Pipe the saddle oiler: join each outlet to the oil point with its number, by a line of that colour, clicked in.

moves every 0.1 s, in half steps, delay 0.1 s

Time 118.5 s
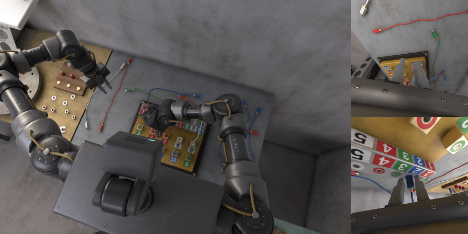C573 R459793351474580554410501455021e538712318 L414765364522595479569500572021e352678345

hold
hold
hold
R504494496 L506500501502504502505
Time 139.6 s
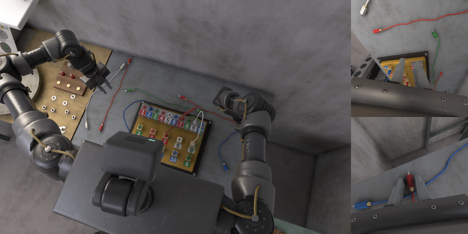C573 R586810322558574467451500413026e560707317 L413765364522595479569500572022e351682344

hold
R502502500500500500474
hold
hold
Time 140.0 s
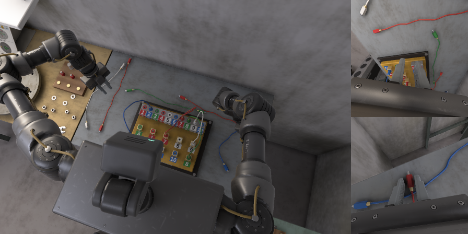C573 R586810323559574467451500413014e560707317 L413765364522595479569500572022e351682344

hold
hold
hold
R502496498
R500486498
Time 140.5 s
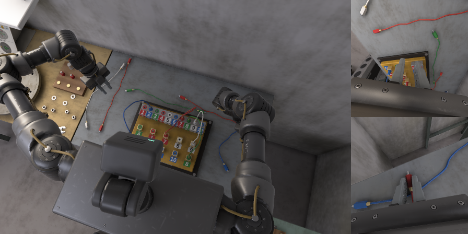C573 R586810322558574467451500413013e560707317 L413765364522595479569500572022e351682344

R498466498502500502500
R490452497502500504500
R475438495505502508500
R459432490507506513500e543422507
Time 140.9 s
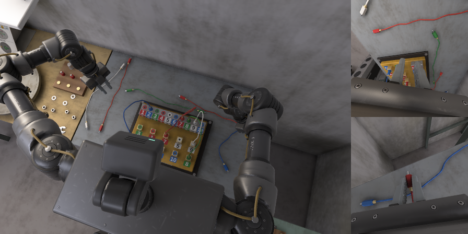C573 R584801322556577469451501413013e566697318 L414765364522595479569500572022e351682344

R444428486510508519500e550416501
R432426483513510525500e554418494
R425422480515510527500
R423424480515510527500
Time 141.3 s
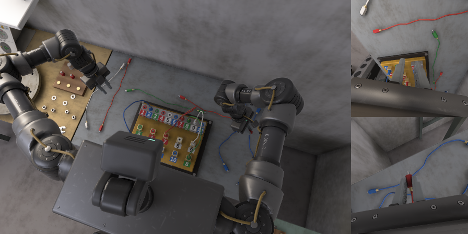C573 R569783318540588475445501416013e577681317 L414765364522595479569500572022e351681344

R423424480515510527500e541430486
R424424482517510526500e525420487 Le500498502
R422424482517510524500e519420488
R421424480517510524500e520432484
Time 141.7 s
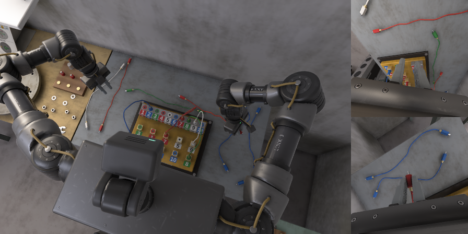C573 R555770315525595483441501420013e583665315 L414765364522595479569500572022e351681345

R421424480517510526500e524442479
R421424480517508526500
R422426482519508524500
R420434483518506522500
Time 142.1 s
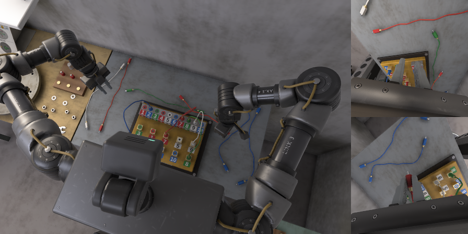C573 R539754311507600495436501423013e586654311 L414765364522595479569500572022e351681344

R412448485516502522500
R404464490516496522500
R399484495514492521500e447496528
R395498497514488519500
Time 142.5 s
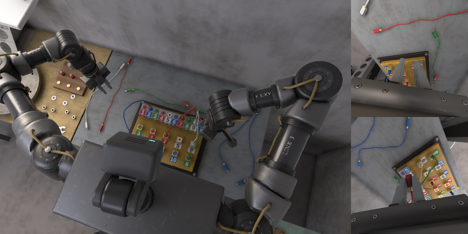C573 R518746309491599508438500422013e579649314 L414765364522595479569500572022e351681344

R389504498514486519500
R389506496514484521500
R391504498512484521500
R393506497512484521500
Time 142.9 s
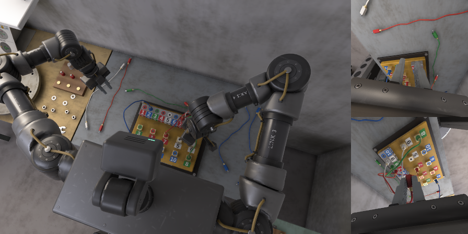C573 R498747308478596515446500416013e563655322 L413765364522595479569500572022e351681344

R397516497515488523500
R407530494515492523500e448566518
R421550492515496527500
R435568491517500528500e500650496
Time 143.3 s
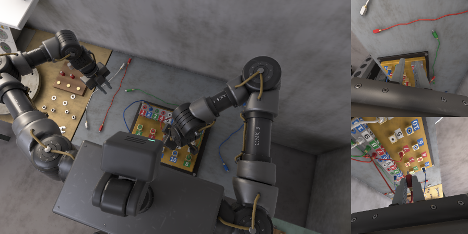C573 R476755307459588523451500413013e553669325 L413765364522595479569500572022e351681345

R446582488517504530500e535694472
R454584487517508530500e565720435
R464578488515508525500e584720398
R473568491512506519500e585698370
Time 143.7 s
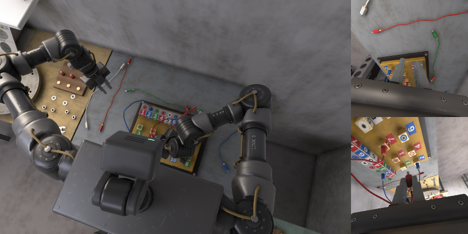C573 R467769305445577533448499415013e562710315 L414765364522595479569500572022e351681344

R475560493512506517500e572674351
R476558499512506515500e547642358
R474560505509504513500e519608381
R475552511507502509500e496566424
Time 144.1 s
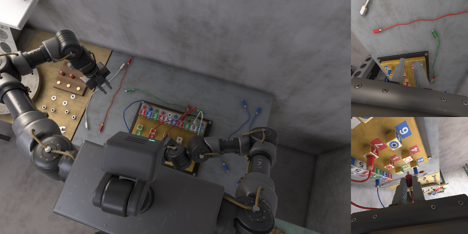C573 R461781305439569539445499417013e571739289 L414765364522595479569500572022e351681344

R477542515e484534464
R483530512e483516490
R489520507e488508497
R494512503e492504499
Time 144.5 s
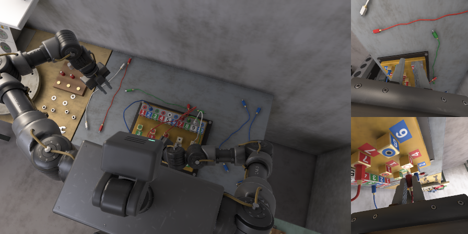C573 R457788307438567541445500417013e568744285 L413765364522595479569500572022e351681344

Re496500500
hold
hold
R500500502
R500504502
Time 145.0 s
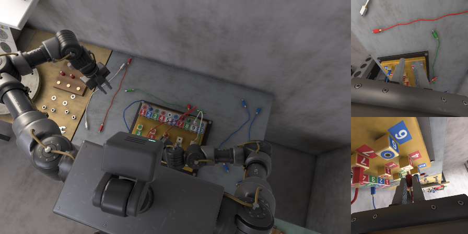C573 R456789307438567541445500417013e568744285 L414765364522595479569500572022e351681344

R500508502
R500512500
R500512500
R500514500
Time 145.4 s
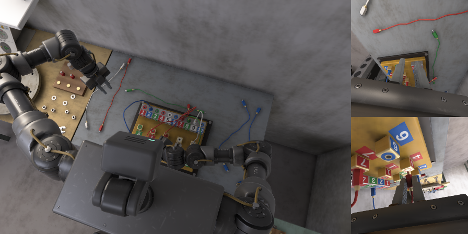C573 R456791308438567541445500417013e568744284 L414765364522595479569500572022e351681344

R500516500
R502514500
hold
hold
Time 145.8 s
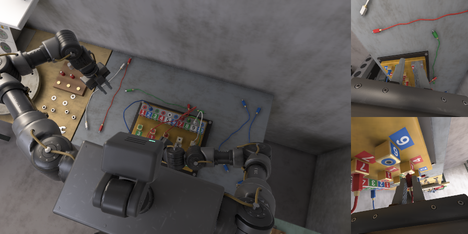C573 R456792307437566541445500417013e568745283 L414765364522595479569500572022e351681344

R500512500
R500518500
R500522500
R500524500
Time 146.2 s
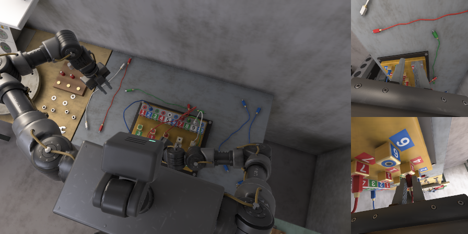C573 R456793307437566541445500417013e568746282 L414765364522595479569500572022e351681344

R500520500500500496500
hold
hold
R500508500
R500498500
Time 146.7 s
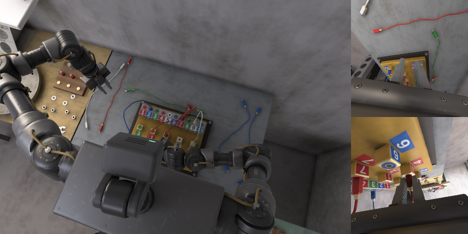C573 R456793307437566542444500417013e568746282 L414765364522595479569500572022e351681344

R500496500e497494510
Re499494508
hold
hold
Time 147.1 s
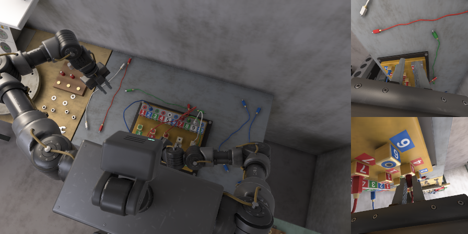C573 R456793307439568541445500417013e567745283 L413765364522595479569500572022e351681344

hold
R500498500500500502510
R500500500500500502508
hold
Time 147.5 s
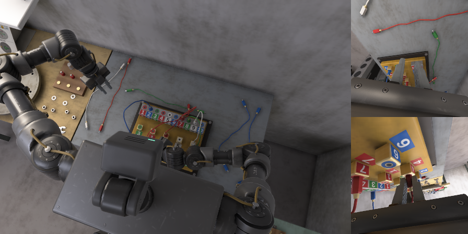C573 R456793308438567541445500417021e567745283 L414765364522595479569500572022e351681344

hold
hold
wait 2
R506496497 L512502501500502502506
R511488493 L527506505502506502500e527500523
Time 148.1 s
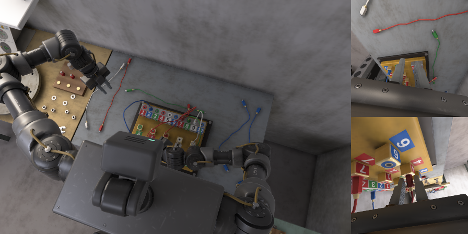C573 R456793307438567541445500417021e568745283 L414765364522595479569500572022e352681345

R521474488 L549512509504512504500e546498537
R530464481 L570518513507518507500e568500549
R539458472 L588522515509522509500e591506559
R544458463 L598524518511526509500e609498563
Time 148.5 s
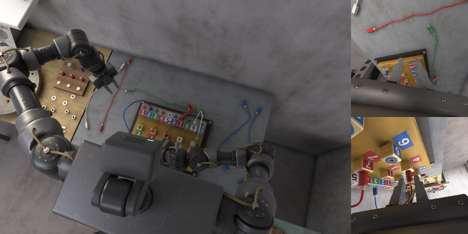C573 R461787304438567541445500417021e574743281 L425768366517597480576500565028e365682355

R553464450 L602526517511526507500e617498558
R559472435500502498500 L602526515513526509500
R566478422 L602526511515526508500
R570482420 L601524507517528508500
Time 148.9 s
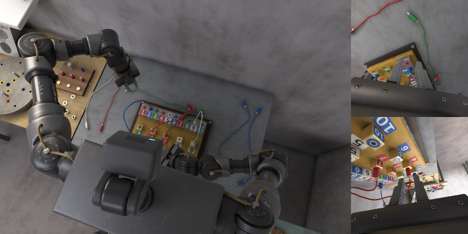C573 R472780293439568541444500417021e585745267 L446774370507599486587501550028e390683365

R579486431500496498500 L601526505519528508500
R585490449500492496500 L601526503521528508500
R594494478497486494500 L601530501521528506500
R602498497495480490500 L600530497523526506500
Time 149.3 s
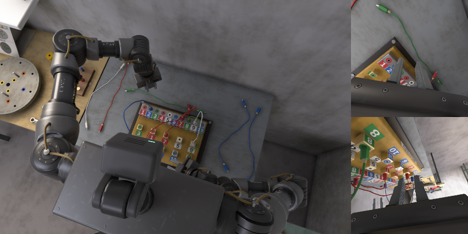C573 R489777280439569539447501415021e602736254 L466779371500600499595501531028e415686367

R610502512493476489500 L597530489525524505500
R614504514491476487500 L595530484527524505500e614516480
R616504514493476487500 L592530478528524503500e612518472
R616502514495474487500 L588530476526522501500e601522467
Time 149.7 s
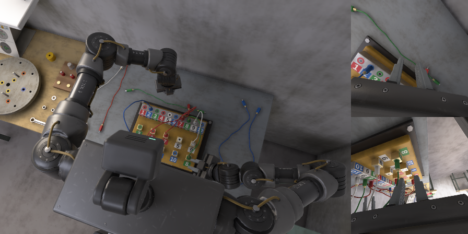C573 R514777283439576525464501407021e619707262 L489786368497598519599501511028e438690363

R615500518495474487500 L574534476520516502500
R613498522494476485500 L556538478514512500500
R614492528494478483500e524436465 L538540482
R610486530494480483500 L522538484504502500500
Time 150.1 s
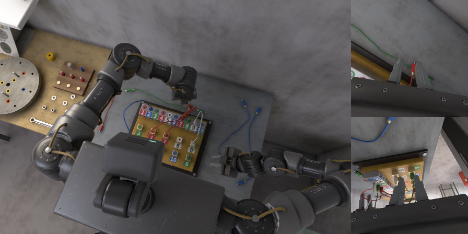C573 R535777286443581514478501402021e627689256 L501793364499596529600501502028e453696357

R610480530496482482500 L513528487
R610478532498482482500 L507518491
R608478535498482482500 L504508498
R611476538498482482500
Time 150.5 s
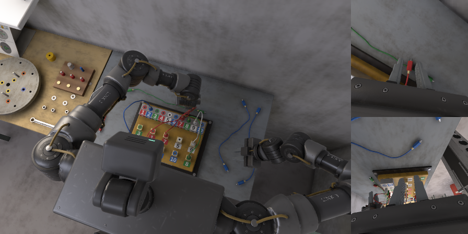C573 R557773292452587505491501400021e630679251 L504798361499595530600501502028e455699354

R609474537498482482500e503456510
R606474535498484480500
R602476533500484482500
R592478530500486484500
